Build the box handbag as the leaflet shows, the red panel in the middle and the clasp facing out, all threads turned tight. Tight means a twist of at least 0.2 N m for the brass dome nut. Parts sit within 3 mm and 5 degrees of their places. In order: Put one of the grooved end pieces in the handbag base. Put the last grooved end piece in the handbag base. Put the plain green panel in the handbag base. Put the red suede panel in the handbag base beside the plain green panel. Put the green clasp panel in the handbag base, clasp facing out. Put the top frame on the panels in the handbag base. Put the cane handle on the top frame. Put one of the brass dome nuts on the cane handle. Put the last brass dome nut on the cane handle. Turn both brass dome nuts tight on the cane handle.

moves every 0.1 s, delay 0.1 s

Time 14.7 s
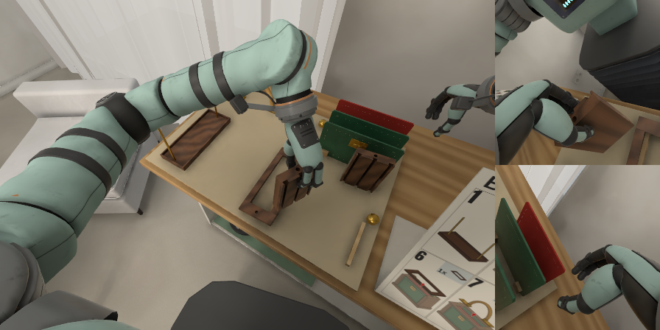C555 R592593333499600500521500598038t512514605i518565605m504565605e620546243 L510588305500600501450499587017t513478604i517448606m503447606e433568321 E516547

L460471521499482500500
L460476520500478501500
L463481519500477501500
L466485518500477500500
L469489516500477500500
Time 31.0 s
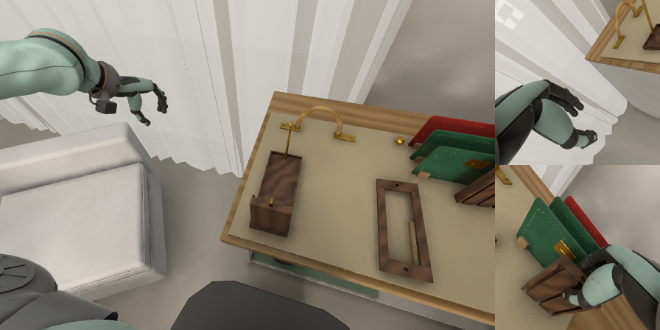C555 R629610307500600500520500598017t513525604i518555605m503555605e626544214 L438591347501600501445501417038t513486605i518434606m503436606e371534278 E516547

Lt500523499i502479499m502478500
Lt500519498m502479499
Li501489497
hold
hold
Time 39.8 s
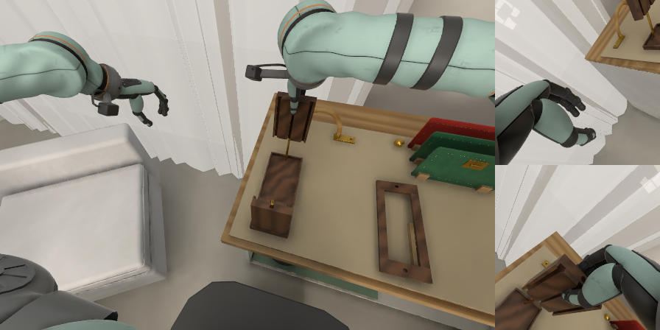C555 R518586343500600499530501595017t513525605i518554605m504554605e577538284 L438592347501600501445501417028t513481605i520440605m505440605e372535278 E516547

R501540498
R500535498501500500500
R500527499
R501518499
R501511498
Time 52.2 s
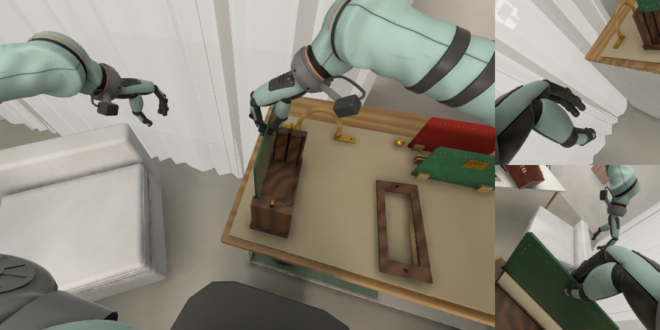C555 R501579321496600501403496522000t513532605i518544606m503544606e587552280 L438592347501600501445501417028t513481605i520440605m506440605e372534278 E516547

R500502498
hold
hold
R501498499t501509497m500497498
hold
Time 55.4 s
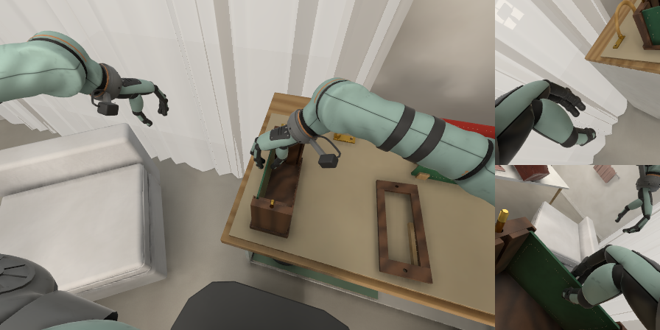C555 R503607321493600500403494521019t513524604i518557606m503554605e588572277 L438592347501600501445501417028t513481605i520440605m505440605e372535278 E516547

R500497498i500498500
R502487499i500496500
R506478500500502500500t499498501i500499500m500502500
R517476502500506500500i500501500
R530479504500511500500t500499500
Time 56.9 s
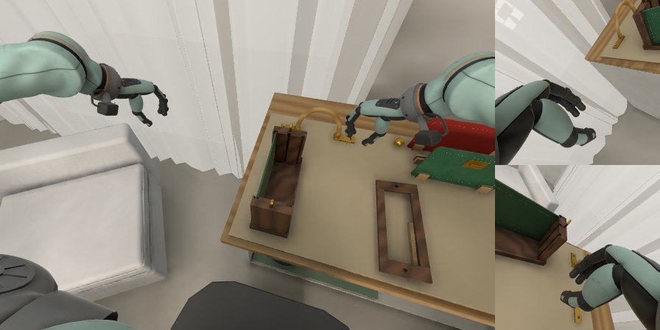C555 R556598332496600501438497579022t513522604i518557606m504557605e614560255 L438592347501600501445501417028t513481605i520440605m506440605e371534278 E516547

R549500509499518499500
R550500509499518499500
R550499509500518499500
R549499509500518499500
R548499509500519498500
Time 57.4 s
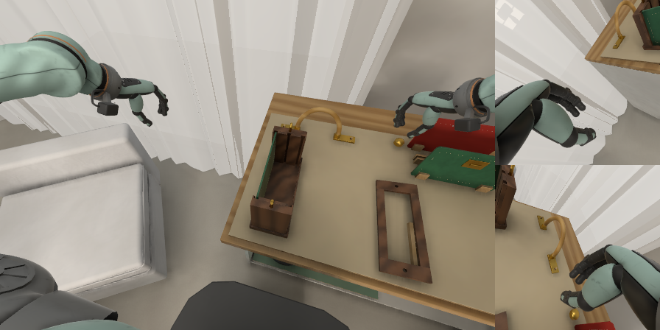C555 R586598337497600501473498596022t513522604i518557606m504557605e620556246 L438592347501600501445501417028t513481605i520440605m506440605e371535278 E516547

R549499509500519498500
R549500509500518499500
R548500509500518499500
R548499509500518499500
R548499509499518499500
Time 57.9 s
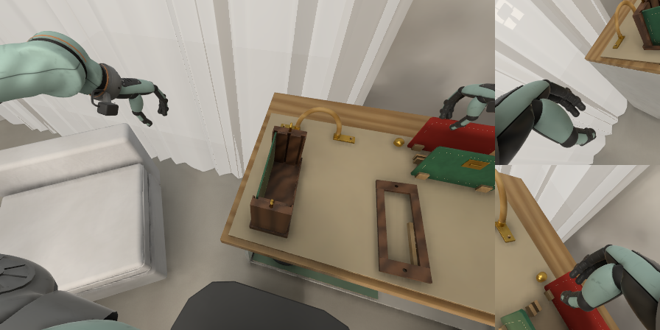C555 R614599343498600501508500600022t513522604i518557606m504557605e620555245 L438592347501600501445501417028t513481605i520440605m505440605e371534278 E516547

R543500508499517498500
R535500507500514498500
R523504505501509499500
R513508502501505499500
R505506500
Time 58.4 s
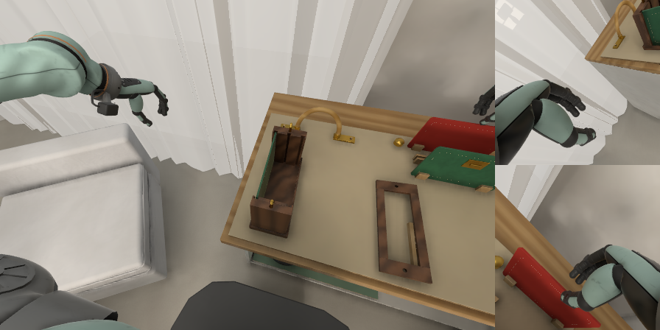C555 R630601346499600500529500596022t513522604i518557606m504557605e618556249 L438592347501600501445501417028t513481605i520440605m505440605e371534278 E516547

hold
R499499499
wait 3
R499498499
R498498499
hold
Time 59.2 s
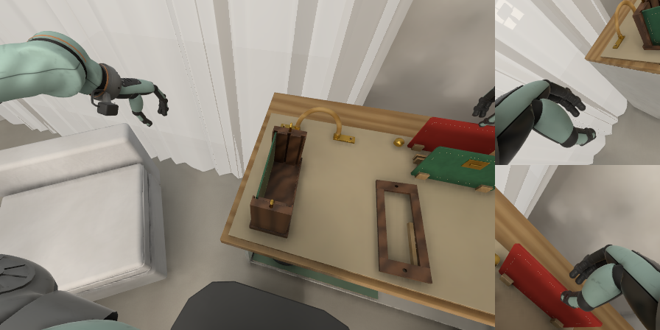C555 R631602346500600500530500595022t513522604i518557606m504557605e617557250 L438592347501600501445501417028t513481605i520440605m505440605e371534278 E516547

hold
hold
R500507499
R500514499
R500515499500501500500
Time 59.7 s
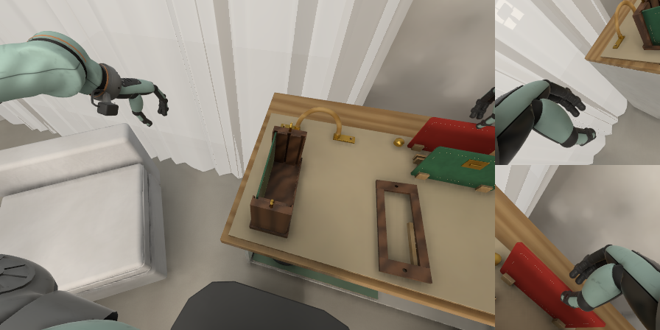C555 R631605346500600500530500595022t513522604i518557606m504557605e617558250 L438592347501600501445501417028t513481605i520440605m505440605e371534278 E516547

R499513499
R499507499
hold
hold
Rt500502500i500496500m500497500
R500499499t500505500i500494500m500495500
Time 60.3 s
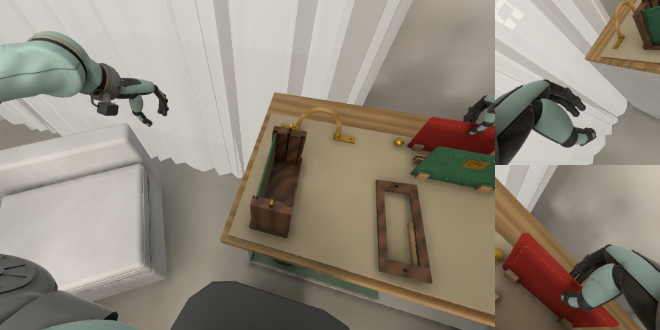C555 R631609346500600500531500595022t513522604i518557606m504557605e617560250 L438592347501600501445501417028t513481605i520440605m505440605e371534278 E516547

Ri500494500m500495500
Rt500504500i500493500m500495500
Rt500504500i500493500m500495500
Rt500504500i500493499m500495499
Rt500504500i500494499m500494500
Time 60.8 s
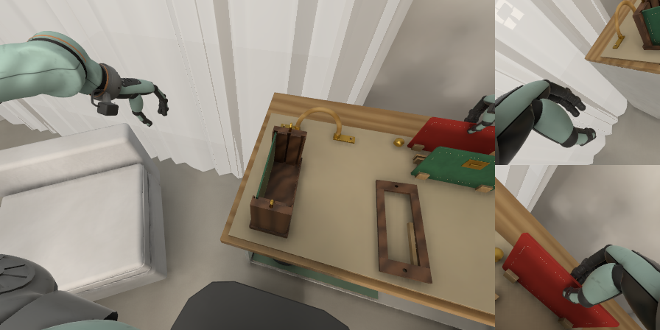C555 R631610346500600500531500595005t513529604i518546606m504548605e617560250 L438592347501600501445501417028t513481605i520440605m505440605e371534278 E516547

Rt500504500m500495500
Rt500499500i500499500m500495500
Rt500503499i499497499m500500499
Rt500507498i499495498
Ri499496498
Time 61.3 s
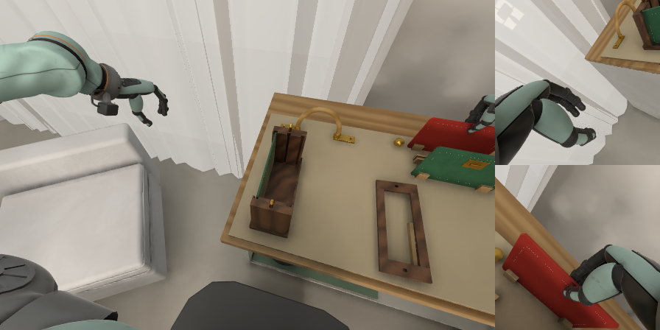C555 R631609346500600500531500595002t513529605i518543606m504544605e617560250 L438592347501600501445501417028t513481605i520440605m505440605e371534278 E516547

Rt500507498i500495498m500499499
hold
hold
R500486498
R499475498
R493471497500497500500
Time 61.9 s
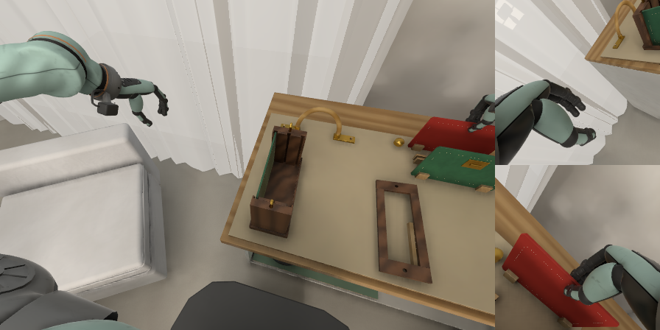C555 R631607346500600500531500595001t513531604i518544605m503545605e617559250 L438592347501600501445501417028t513481605i520440605m505440605e371534278 E516547

R486472496500494500500e502486498
R474479493500490500500
R463486490500486500500
R456489488499484500500
R452488488499482500500
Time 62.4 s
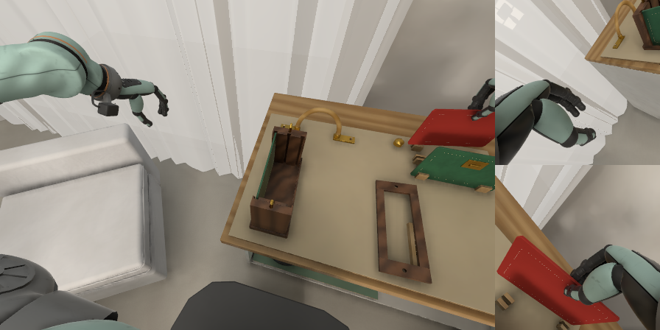C555 R617596343501600500513500599001t513531604i518543605m503545605e620553246 L438592347501600501445501417028t513481605i520440605m506440605e371535278 E516547

R451488488500481501500
R451488487500481501500
R450488487499481501500
R450487487499481501500
R450488487500480501500
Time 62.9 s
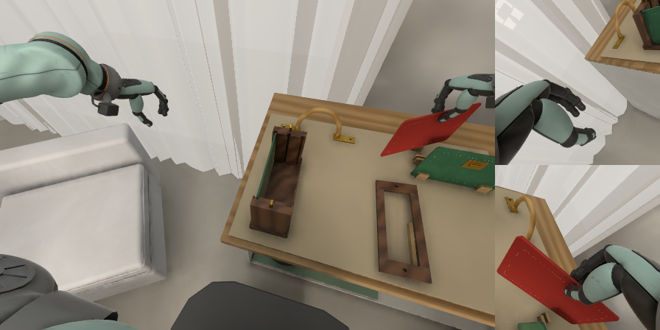C555 R590590337501600500478500598001t513531604i518543605m503545605e620552246 L438592347501600501445501417028t513481605i520440605m505440605e371535278 E516547

R450488487500481501500
R450488487499481501500
R451488487499481501500
R450488487500481501500
R450488487500481500500
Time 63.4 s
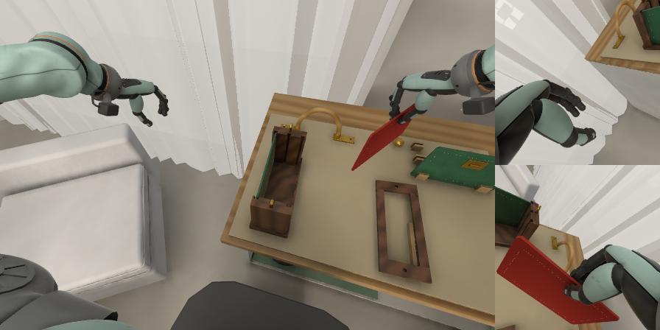C555 R563584331501600500445501583001t513531604i518543605m503545605e616551253 L438592347501600501445501417028t513481605i520440605m506440605e371535278 E516547

R451488488500481500500t502506498m500498499
R451488487499481501500
R451488487499481501500
R451488487500481501500
R451488487500481501500
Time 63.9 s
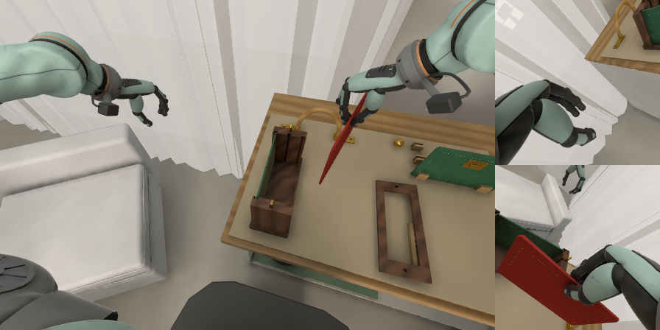C555 R535578324501600499419501558001t513531604i518543605m503545605e606550266 L438592347501600501445501417028t513481605i520440605m506440605e371535278 E516547

R453488487500482501500
R459489488500484500500
R466491490500486500500
R477498493500491501500
R488506495500495501500
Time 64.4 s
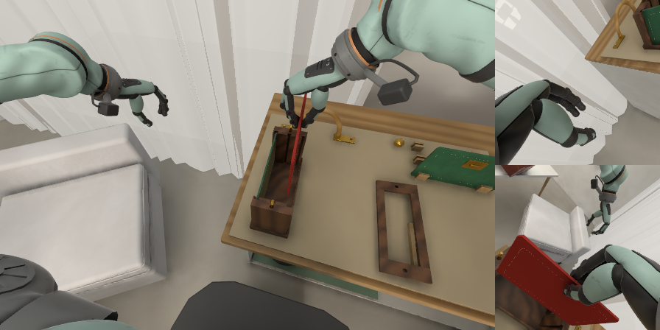C555 R513573320501600499405501532001t513531604i518543605m503545605e595548276 L438592347501600501445501417028t513481605i520440605m505440605e372535278 E516547

R495505497
hold
hold
hold
hold
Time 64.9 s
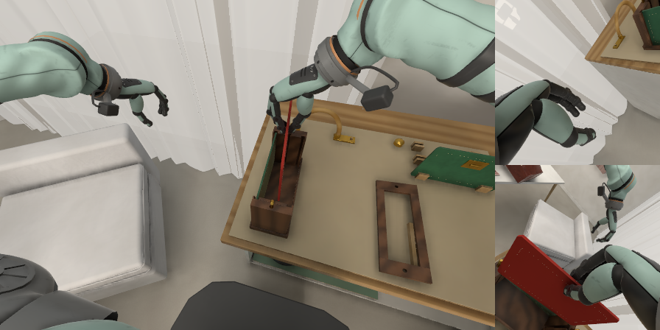C555 R510575319501600499404501528001t513531604i518543605m503545605e592549277 L438592347501600501444501417028t513481605i520440605m506440605e371535278 E516547

hold
R502499499
hold
R502498498
R501498498
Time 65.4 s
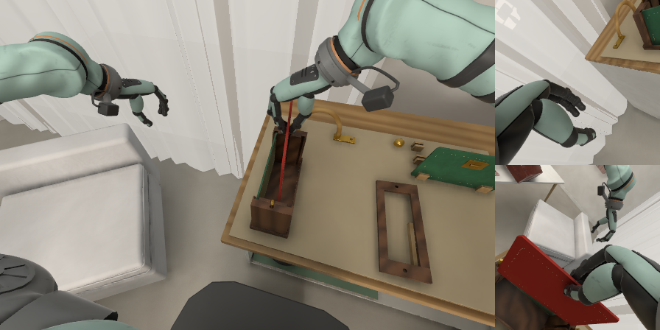C555 R510576319500600499404501528001t513531604i518543605m503545605e593550277 L438592347501600501445501417028t513481605i520440605m505440605e372535278 E516547

hold
hold
R499500500500504500500
R499502500500508501500
R499503499501506501500
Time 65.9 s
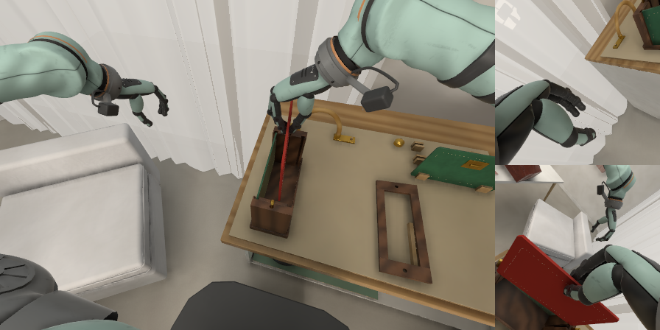C555 R510576319501600499405501530001t513531604i518543605m503545605e593549277 L438592347501600501445501417028t513481605i520440605m505440605e372535278 E516547

R500503499
R501503499
R501504498
R501504498
R501504499
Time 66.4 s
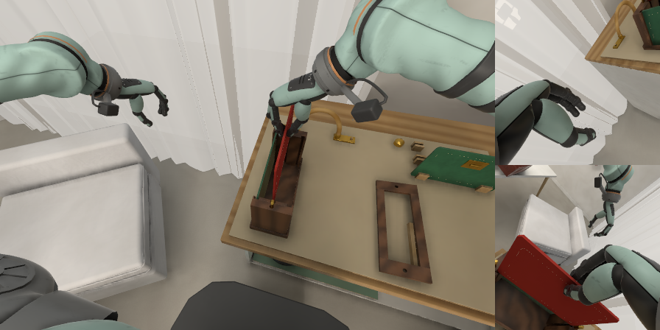C555 R509579319500600500407500535001t513531604i518543605m503545605e593551277 L438592347501600501445501417028t513481605i520440605m506440605e372535278 E516547

R501504499
R500504498
R500502498
hold
hold
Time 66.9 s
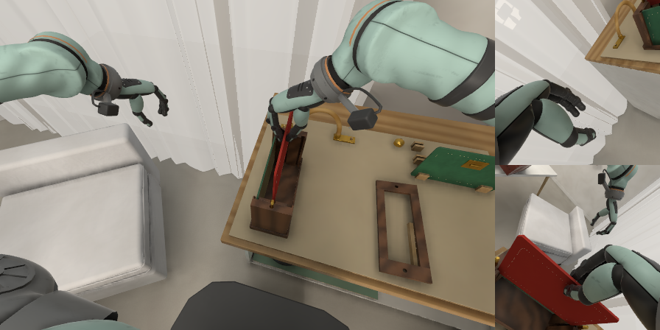C555 R509581319500600500406500535001t513531604i518543605m503545605e593553277 L438592347501600501445501417028t513481605i520440605m505440605e372535278 E516547

R501507499
R502517498501500501500
R502524498501500502500
R502527499
R502531499
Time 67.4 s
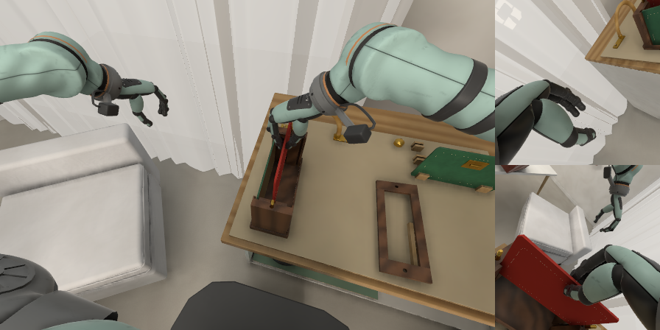C555 R510589319498600501407498535001t513531604i518543605m503545605e595558275 L438592347501600501445501417028t513481605i520440605m506440605e372535278 E516547

R501533499
R501528498
R500520498
R500513499
R501509499
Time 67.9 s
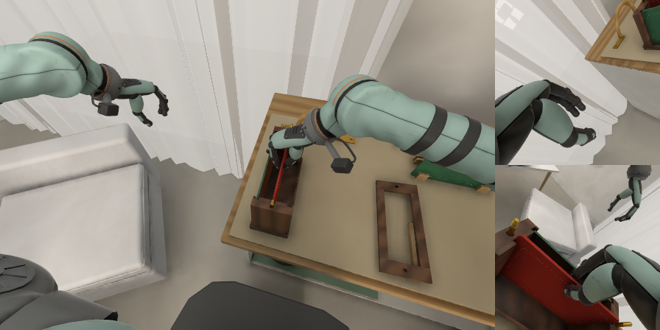C555 R510606319498600501407498535001t513531604i518543605m503545605e594570273 L438592347501600501445501417028t513481605i520440605m506440605e371535278 E516547

R501504498
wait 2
R501499499t500505499i499496499
Rt500502500i500499500m500499500
Rt500499500i500501500m500501500
Rt500499500m500502500
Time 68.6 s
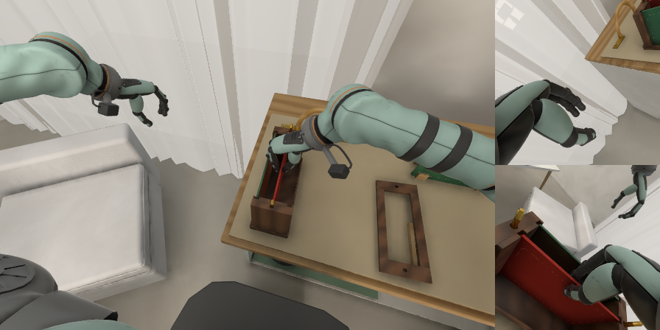C555 R510608319498600501407498535002t513530605i518544606m503545605e594571273 L438592347501600501445501417028t513481605i520440605m505440605e372535278 E516547

Rt500498500i500502500m500503500
Rt500498500i500503500m500503500
Rt500494500i500507500m500507501
Rt500495500i500509500m500509501
Rt500497500m500510501
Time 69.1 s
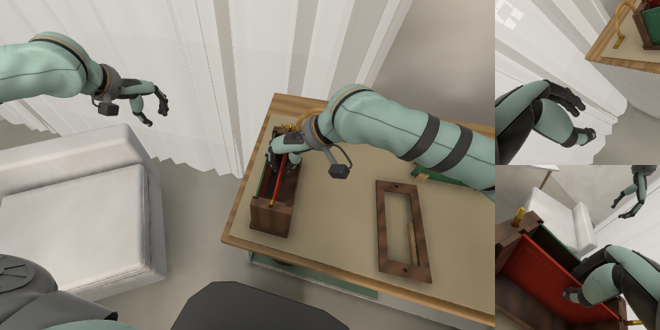C555 R510608319498600501407498535011t513526605i518549606m503549604e594571273 L438592347501600501445501417028t513481605i520440605m505440605e371535278 E516547

Rm500509501
hold
hold
R500496499
R502486499500501500500
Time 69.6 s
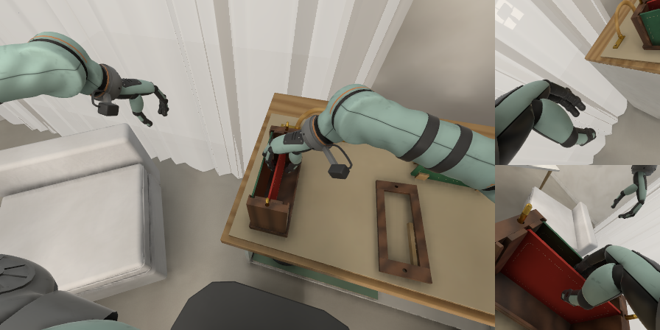C555 R510607319498600501407498536019t513524605i518555606m503557605e594571273 L438592347501600501445501417028t513481605i520440605m506440605e371535278 E516547

R506476499500502500500t500498500i499502500m500503500
R519475499500507500500
R534479500500513500500m500499500
R545487500500517500500m500497500
R551494501499519500500
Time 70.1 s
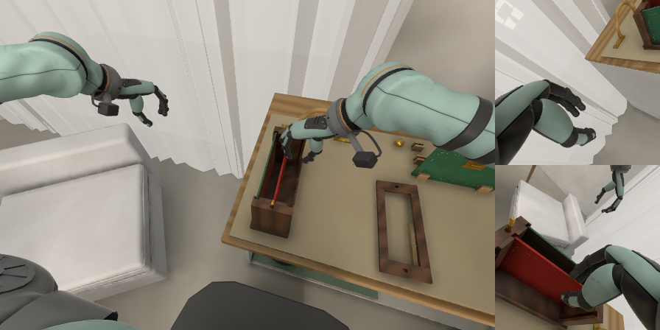C555 R521598319498600501413498549023t513522605i517556606m503559605e601564269 L438592347501600501444501417028t513481605i520440605m505440605e372535278 E516547

R553497501499520500500
R554498501500520500500
R553497501500520499500
R552497501499520499500
R553498501499520499500
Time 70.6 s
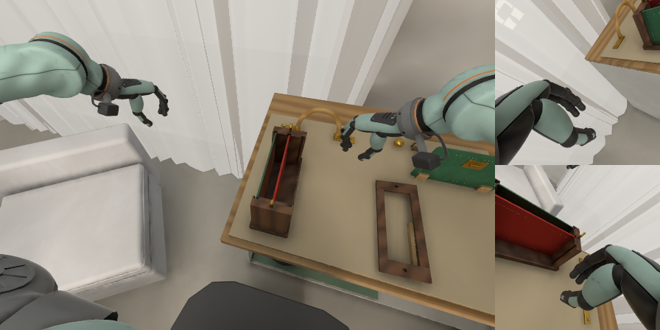C555 R550596320498600501438498578022t513522605i517556606m503557605e616559252 L438592347501600501444501417028t513481605i520440605m506440605e371535278 E516547

R553497501500520500500
R553497501500521500500
R553498501499521499500
R553497502500520499500
R552497502500520499500
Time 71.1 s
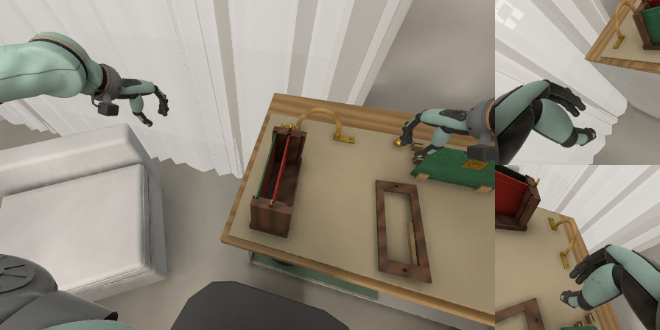C555 R583596321499600501476499597022t513522605i517556606m503557605e624552233 L438592348501600501444501417028t513481605i520440605m506440605e371535278 E516547

R552497501500520499500
R552497501500520499500
R553497501500521499500
R551498501500520499500
R546503501500518499500
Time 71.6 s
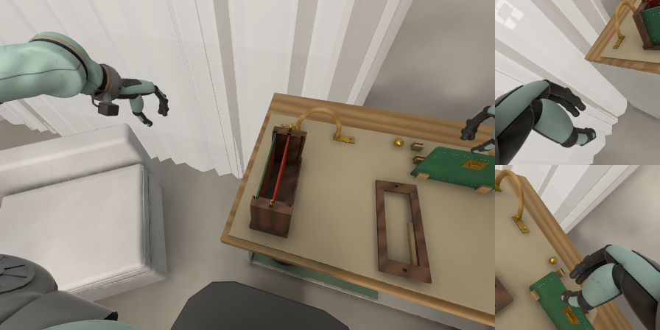C555 R609595322499600501512499599022t513522605i517556606m503557605e626549227 L438592348501600501445501417028t513481605i520440605m505440605e371535279 E516547

R538509501500515499500
R523514500500509500500
R509517499500504500500
R502511499500501499500
hold
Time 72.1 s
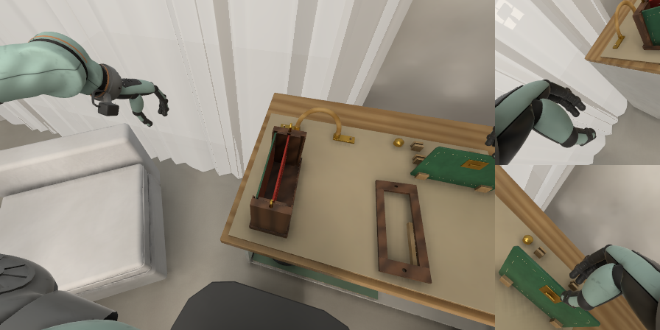C555 R623602322499600500530500595022t513522605i517556606m503557605e626551226 L438592348501600501445501417028t513481605i520440605m505440605e371535278 E516547

hold
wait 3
R499498500
hold
hold
hold
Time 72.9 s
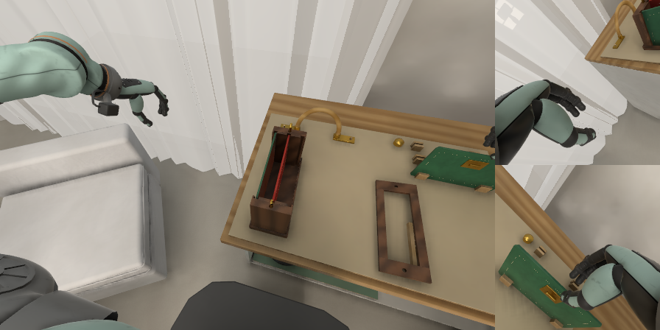C555 R623602323500600500530500595022t513522605i517556606m503557605e626551226 L438592348501600501445501417028t513481605i520440605m505440605e371535278 E516547

R499507499
R499515499
R500516500
R500513500
R499507499
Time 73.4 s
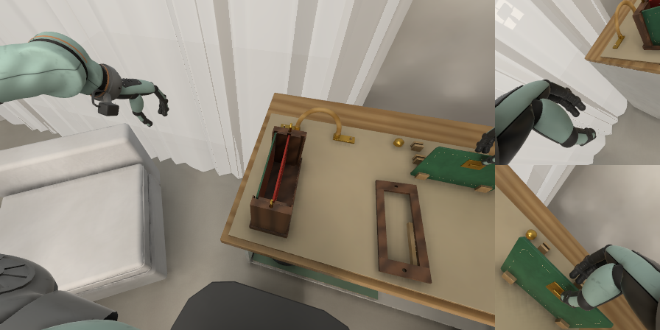C555 R623608323500600500530500595022t513522605i517556606m503557605e626554227 L438592348501600501445501417028t513481605i520440605m505440605e371535278 E516547

hold
hold
Rt500503500i500496500m500497500
Rt500505500i500494500m500495500
Rt500505500i500494500m500495500
Rt500505500i500493500m500495500
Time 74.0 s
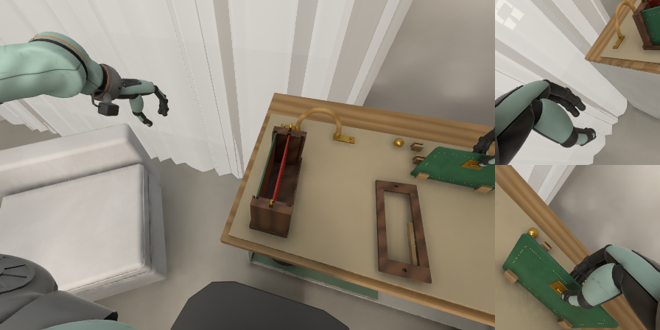C555 R623610323500600500530500595017t513524605i517553606m503554605e626555227 L438592348501600501445501417028t513481605i520440605m506440605e371535279 E516547

Rt500505500i500493500m500495500
Rt500505500i500493500m500495500
Rt500505500i500494499m500495500
Rm500495500
Ri500496499m500499500
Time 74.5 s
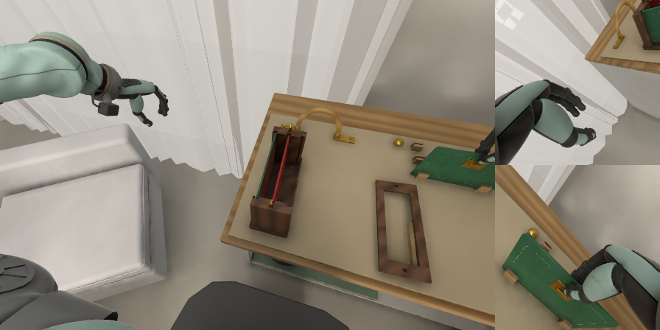C555 R623609323500600500530500595002t513531605i518545606m503546606e626555227 L438592348501600501445501417028t513481605i520440605m505440605e371535279 E516547

Rt500507497i500494498m500499499
Rt500508497
hold
Ri499494498
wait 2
R500487499
R499475499
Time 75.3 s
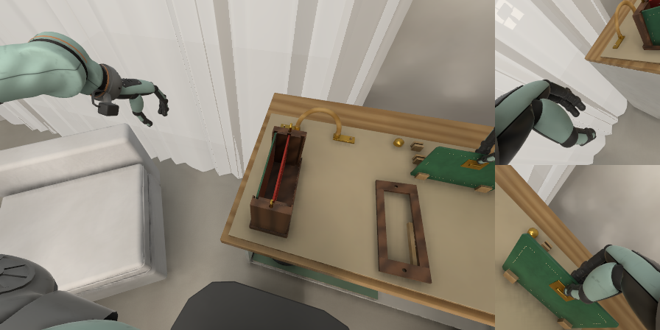C555 R623609323500600500530500595001t513532605i518544606m503545605e626555227 L438592348501600501445501417028t513481605i520440605m505440605e371535279 E516547

R493471499500498500500
R486473498500494500500
R474479497500489500500
R463485496500484501500
R455488496500480501500
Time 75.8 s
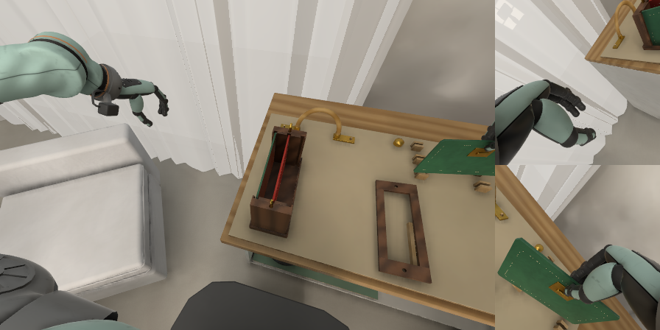C555 R612596322500600500514500599001t512532605i518544606m503546605e626549226 L438592348501600501445501417028t513481605i520440605m506440605e371535279 E516547

R451488496500479500500
R450487496500478500500
R449487496500478501500t502507498m500498499
R449488495500478501500
R449487495500478501500
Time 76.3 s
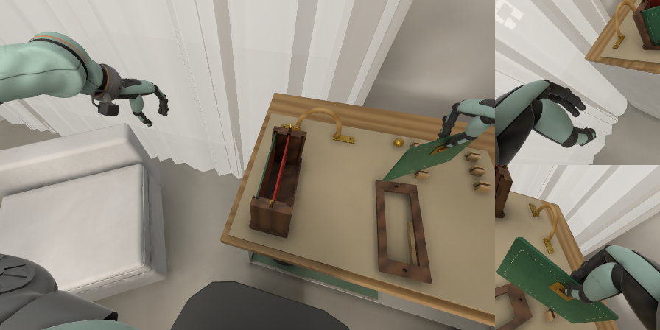C555 R585590321500600501474499596001t513532605i518544606m503546605e625550232 L438592348501600501445501417028t513481605i520440605m506440605e371535279 E516547

R449487495500478501500
R449487496500478501500
R449488496500478500500
R450488495500478500500
R450487495500478501500
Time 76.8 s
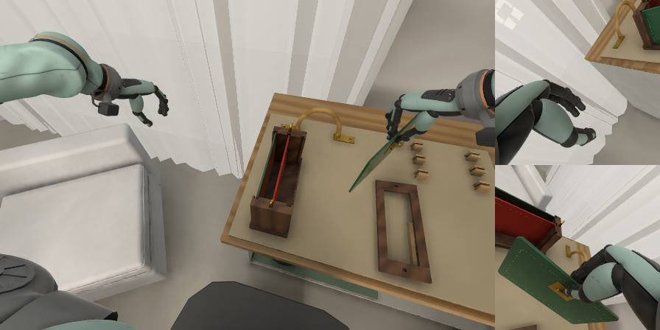C555 R559584319501600501440500580001t513532605i518544606m503546605e621551243 L438592347501600501445501417028t513481605i520440605m505440605e371535278 E516547

R450487495500479501500
R450488495500479500500
R451487495500478500500
R453487496500479501500
R456489495500481501500
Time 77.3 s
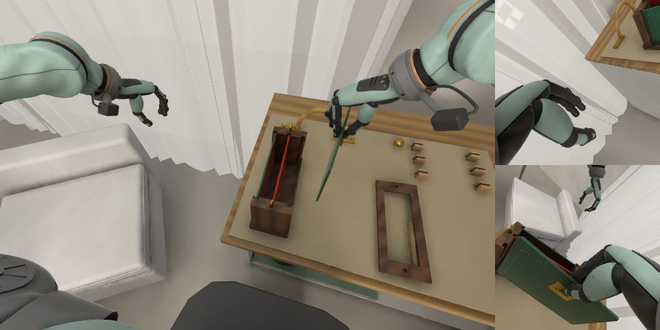C555 R529577317500600500411500545001t513532605i518544606m503546605e607551265 L438592347501600501445501417028t513481605i520440605m505440605e371535278 E516547

R466491496500485501500
R478493497500490501500
R490496497
R498498498501499500500
hold
